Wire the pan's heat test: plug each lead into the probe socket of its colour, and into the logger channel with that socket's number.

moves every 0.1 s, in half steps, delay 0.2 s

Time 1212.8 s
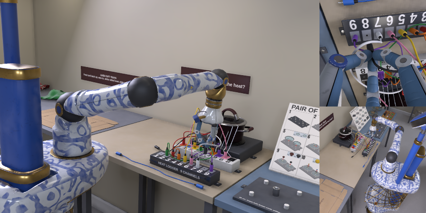C514 R550613562492599509472489596002t500490645i508504646m493504647e491553507

R499526499506494494500
R497518500503496497500
R500508500
hold
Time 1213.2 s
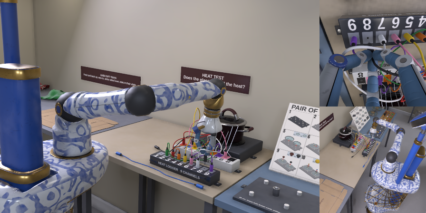C514 R550619562495599513467487594002t500490645i508504646m493504647e489558503

hold
hold
R499504499
R499510496
R499512496
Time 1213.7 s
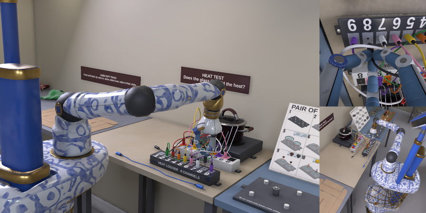C514 R550619562495599513467487593002t500490645i508504646m493504647e490558503

R497512497
R499512499
R500510500
hold
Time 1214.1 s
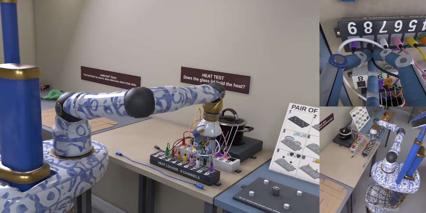C514 R550622561495599513467487593002t500490645i508504646m493504647e489559502

hold
hold
hold
R500502500
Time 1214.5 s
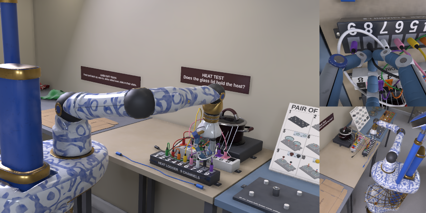C514 R550622561495599513467487593002t500490645i508504646m493504647e489559502

R499504499490500495500
R499508496479500492500
R497516497480500491500e505490511
R499524499487500495500t500500502i499501502m501500500
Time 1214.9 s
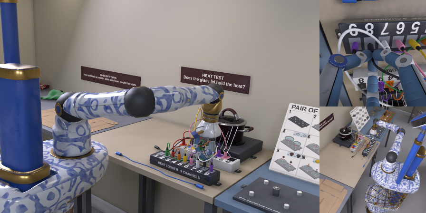C514 R550623561497600508467491594002t500490645i508504646m493504647e489559502

R500530497t500499503
R500532500t500499504i498502503
Rt500501502i496502502
R499512499t500502500i495502500m502498499
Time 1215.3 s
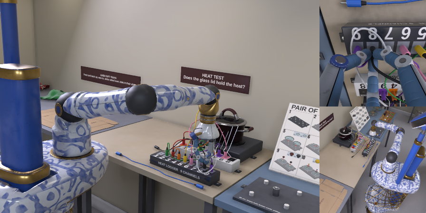C514 R550626560500600500467500594004t500489648i508504647m492505647e490557504

R501504499t500503498i495502499
R500498500
R500496500t500501497i500500497m502498499
Rt500501496i501500497m504497498
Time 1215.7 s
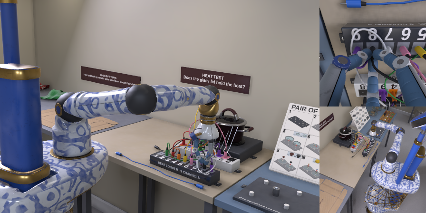C514 R550626560500600500467500594004t500490648i507504648m491505648e490557504

Rt500501494i504501497m507496496
Rt500502495i501500497m509495495
Rt500497502i503503501m497502499
R500500500t500495504i504504502m495502499
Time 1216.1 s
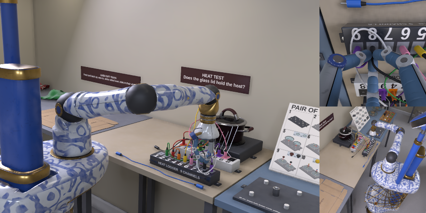C514 R550626560500600500467500594004t500490643i509504645m492505647e490557504

R500498500t500494505i505505503m494503499
R500492500t500498501m495502500
R500480500i503504502m498500501
R499460501500502500500t500501499m500499500e496484501
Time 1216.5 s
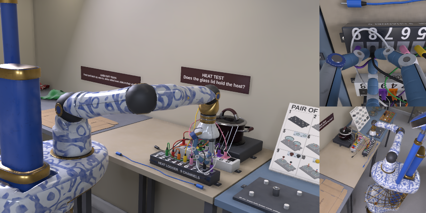C514 R550625560500600500467500594014t500485648i512507646m487508646e490556504

R497438506500504500500m501499500e494474506
R491420514499508499500i500499500e494462511
R485410525499514499500i499498499e492454518
R473420545500520500500i498498499
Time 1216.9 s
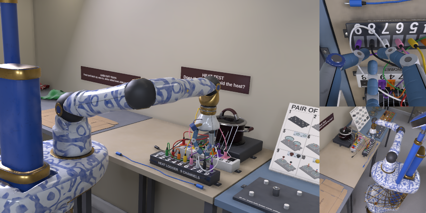C514 R549615561500600500469500595015t500486647i514509648m487507646e489553505

R461440564500522500500
R448466582499522501500
R439486596499522501500e512472541
R433496604500524500500e517480547
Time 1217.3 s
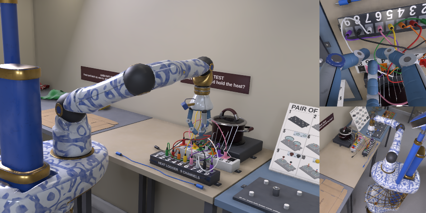C514 R541600574501600499485501599013t500486647i512507647m487507646e488541512

R433500607500524500500
R433500607500524500500
R436502604500522500500e514478567
R439516599503522500500e517488567
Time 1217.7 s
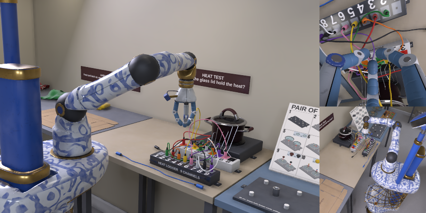C514 R529599594501600498500502600013t500486647i512507647m487507646e491537520

R442534590503524500500e518496566
R448558579500524500500e522508564
R456580570500524500500e525520562
R462592561501524499500e525528559
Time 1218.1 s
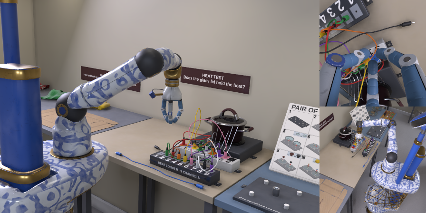C514 R516604614502600498517502598013t500486647i512507647m487507646e494533535

R466594554501524499500
R475584540501522499500
R484570526503520500500
R491548511503516500500
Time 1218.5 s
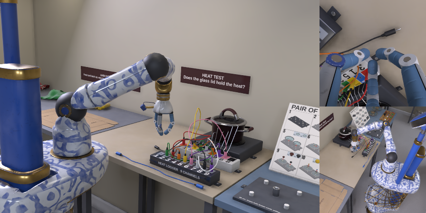C514 R508624627502600496534503594013t500486647i512507647m487507646e499538549

R497528503500512500500e508516506
R500512500
hold
hold
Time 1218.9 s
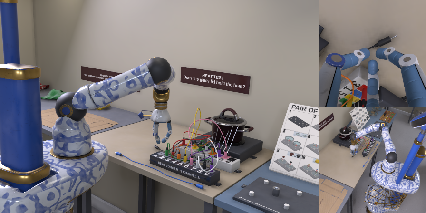C514 R506633629502600497544502590013t500486647i512507647m487507646e501543554

hold
Rt500495500i511506499m496502500
Ri512507500
Ri513507500
Ri515509501
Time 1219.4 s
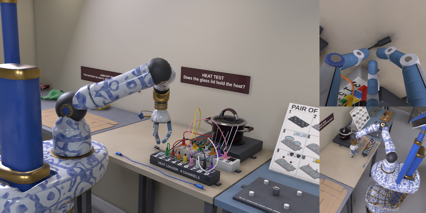C514 R506633629502600497544502590021t500482647i518511646m485508646e501543554

Ri516509500
Ri515509500
hold
hold
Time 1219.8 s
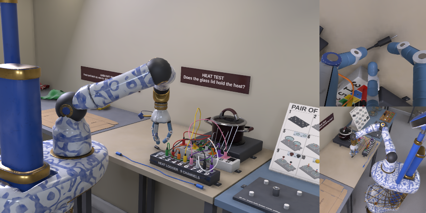C514 R506633629502600497544502590035t500481647i533519647m484509646e501543554

Ri502501500
hold
hold
R499514501501502499500
R499528501
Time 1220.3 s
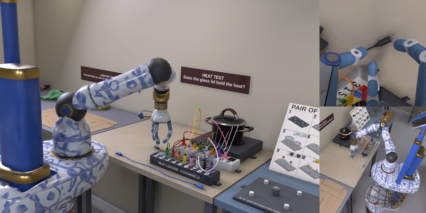C514 R506633629502600497544502590040t500481647i540523647m484509646e501543554

R498536504500502500500
R497536503
R499528501500502500500
R500518500
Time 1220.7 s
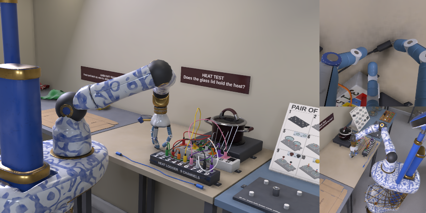C514 R506639630502600497545502589040t500481647i540523647m484509646e502545555

hold
Ri499499500
Ri498499500
hold
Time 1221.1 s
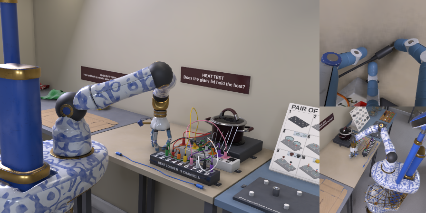C514 R506642630502600497546502589041t500481647i541524646m484509646e503546557

Ri497499501
hold
Rt500510500i497499501m509495500
Rt500511500i496499501
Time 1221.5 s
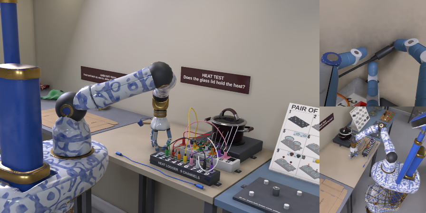C514 R506642630502600498546501589041t500481647i541523647m484509646e503546556

hold
hold
Ri496500500m502499500
R501504499
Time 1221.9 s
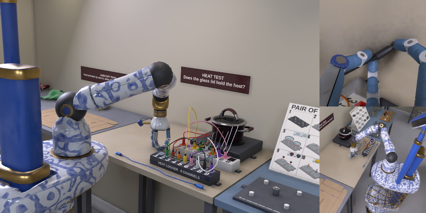C514 R506642630502600498546501589028t500491647i541523647m491505647e503546556

Ri497500499
hold
Ri498500499
Ri500499500
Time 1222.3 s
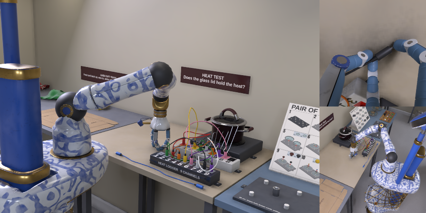C514 R506642630502600498546501589026t500491647i539523646m492504647e503547556

Ri502500501
Ri503500502
Ri504500503
Ri505500503
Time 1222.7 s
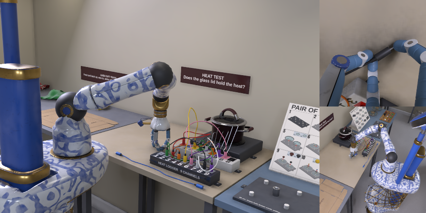C514 R506642630502600497546501589026t500491647i539523646m492504647e503547556

Ri506500503
R499504499501500501500i507501501
R499502499517500512500i508501500e508524454
R499496499536498524500i508502498
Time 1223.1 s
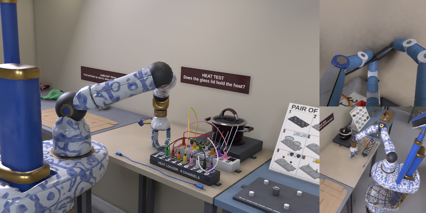C514 R506641630502600498546501589026t500491647i540523648m492504647e503546556

R502488496551500534500i500501498
R503486497561500538500i496500499e502600366
R503488497560500537500i494499500e493620377
R504490496551500531500
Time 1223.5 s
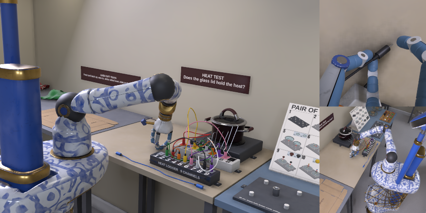C514 R506640630483595525547485587030t500491647i546524647m492504647e505554540

R504494499531500518500
R503496500513500507500
hold
hold
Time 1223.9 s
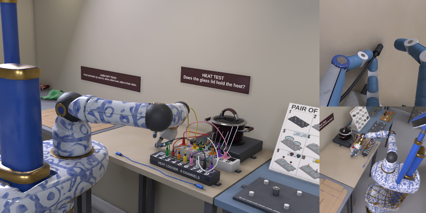C514 R506638630467579552551469580027t500491647i541523647m492504647e503575521

Ri491496500
Ri487493502
Ri490494504
Ri490494503
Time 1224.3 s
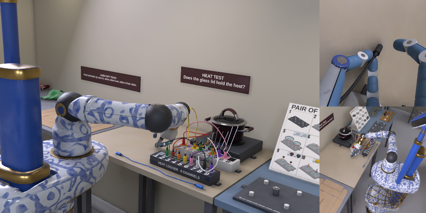C514 R506638630467579552552469580023t500491647i535521647m492504647e503576520

Ri487492501
Ri484491498
Ri483490497
Ri487493497
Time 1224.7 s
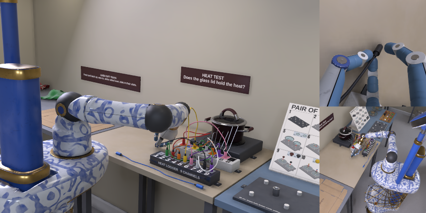C514 R506638630467579552551469580014t500491647i524514650m492504647e503576520

hold
Ri494497498
Ri492496496m502499499
Ri490495495
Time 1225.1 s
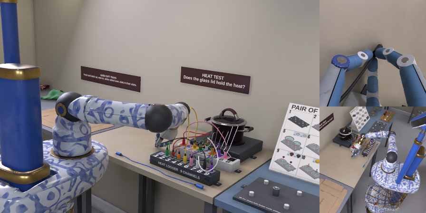C514 R506638630467579552551469580005t500491647i512507648m492504647e503576520

Rt500502499i488494493m503499499
R500492500t500504498i487493492m504499498
R500482500497502500500t500505498i487492492m505500498
R500464500494502500500t500507497m506500498
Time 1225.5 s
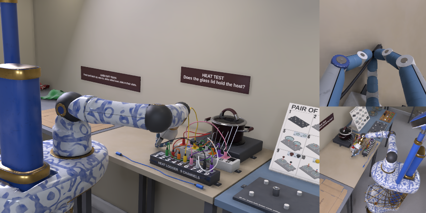C514 R506638630467579552552469580002t500490647i507505646m492504647e502575520

R501446499494504500500
R506424497492506500500e496448504
R509406495489508500500e494438511
R511390495484508501500e490424515
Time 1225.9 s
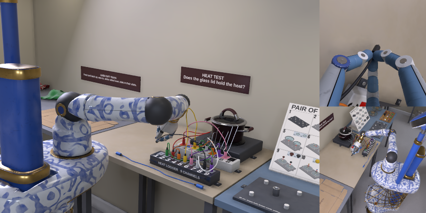C514 R507626630468581549554472580001t500491647i507505646m492505647e502567521

R513382493484510501500e487420521
R514378492484510501500e482420522
R517380492483510500500e480424525
R523390486484512498500e480434525
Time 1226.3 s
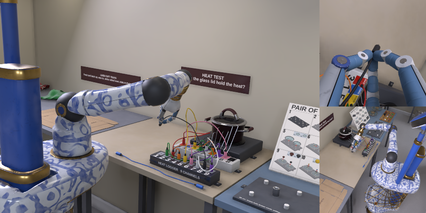C514 R509605628471586543559480578001t500491647i507505646m492505647e500554523

R535408478484512498500
R552436462486512497500
R569462448486512494500
R584484434485512493500e494490500
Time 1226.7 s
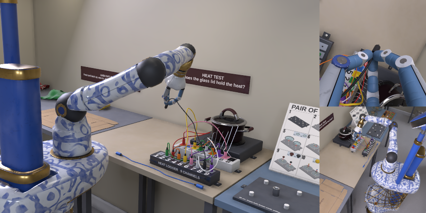C514 R517582623477591535566489574001t500491647i507505646m492505647e495538529

R591496428486512491500e500500497
R594502425486514488500e499500496
R594502422486514488500e500500500
R594500425488514487500e501500504
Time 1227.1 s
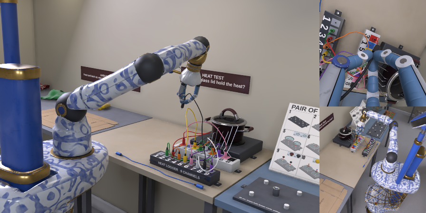C514 R535580608485595528572491569001t500491647i507505646m492505647e494537528

R597502425488514487500e504502510
R595502426486514485500e507504516
R595504432488514484500e511508520
R596510447488514481500e515512527
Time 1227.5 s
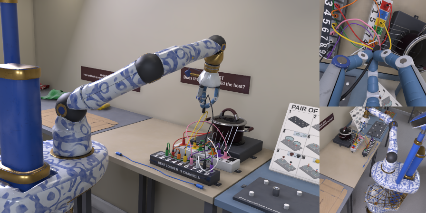C514 R553580594494597522577491563001t500491647i507505646m492505647e494537529

R591522466488514481500e519518537
R577548485486514488500e524530546
R558576497486514497500e531542550
R540600504483514508500e532558560
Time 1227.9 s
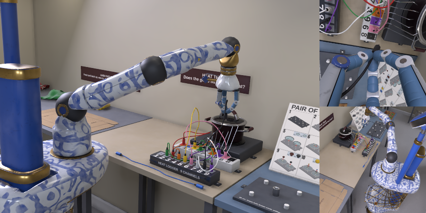C514 R573585584506599513583488555001t500491647i507505646m492505647e499542538

R524614505481516515500
R514612506481516515500
R510596505481514509500
R506572503484514501500
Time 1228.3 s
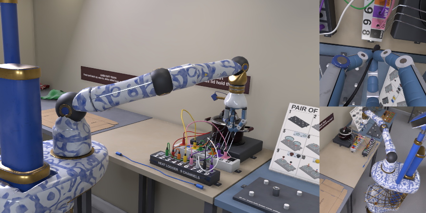C514 R579604584499600502588500547001t500491647i507505646m492505647e505551549

R501552501486512497500
R499532499490510495500
R501518501494506497500
R500508500
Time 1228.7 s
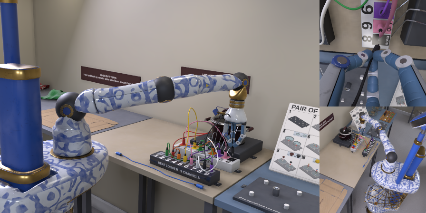C514 R580619584498600491593506537001t500491647i506505646m492505647e507560556

hold
hold
hold
R504500507494500506500
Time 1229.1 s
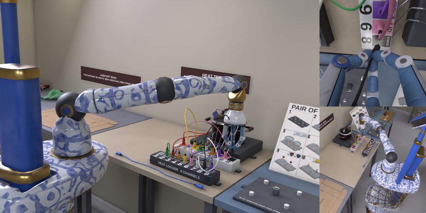C514 R580620584498599490593506536001t500491647i506505646m492505647e507560556

R504502510490500510500
R500504511
R496502504494500503500
hold
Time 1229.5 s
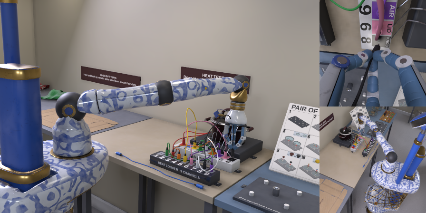C514 R580620586494599486593511536001t500491647i507505646m492505647e507566570

hold
hold
hold
R499502501
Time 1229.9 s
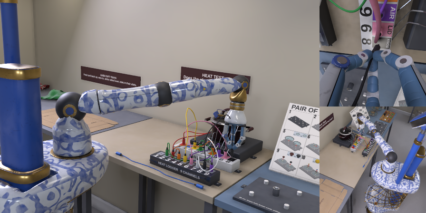C514 R580620585493599484593512536001t500491647i506505646m492505647e506567572

R497504503
R500506500
R501508499
R500508500
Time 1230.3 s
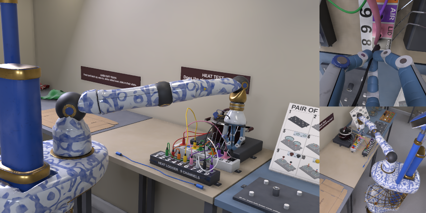C514 R579621586493599484593512535001t500491647i506505646m492505647e507566570

R500506500
hold
Rt500501499i504500502m501499499
Rt500502499i506500503
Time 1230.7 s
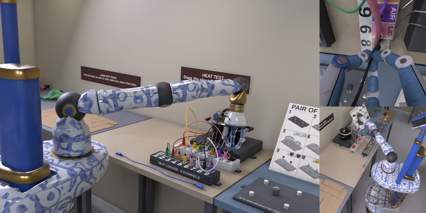C514 R580622585493599484593512535001t500491647i506505646m492505647e507567570

Rt500503498i507500503m502498498
R500502500t500504498i506500502m503497497
R500502500503500500500t500505498i501500500m504496497
R501502501510500496500t500505498i497500499m505496497
